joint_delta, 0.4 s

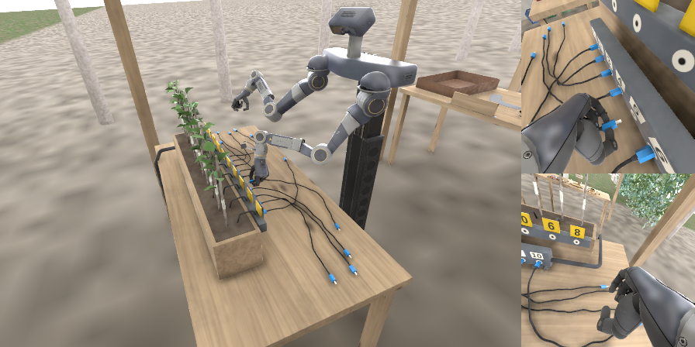R joints 27 56 54 84 -4 -110 -46, 425 -543 218, 11 28 -95, 94 -35 0, 15, tips 17 26 106, 17 68 108, 7 43 74, -10 40 66, -21 39 59. L joints -19 44 -32 55 -5 -97 143, 565 -6 45, 36 -28 -89, 2 -95 30, 4, tips 18 -33 106, 19 -59 108, 6 -45 63, -10 -43 56, -22 -42 50. Torso joints 687. Base. Camera 927 1096 854, -29 -79 -55, -92 38 -5

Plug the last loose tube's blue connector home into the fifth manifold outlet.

R500500500500500500500501t500500500i500500500m500500500r500500500l500500500 L499503501494500504499496t500496497i501505498m500501500r500500500l500500500 B500500500
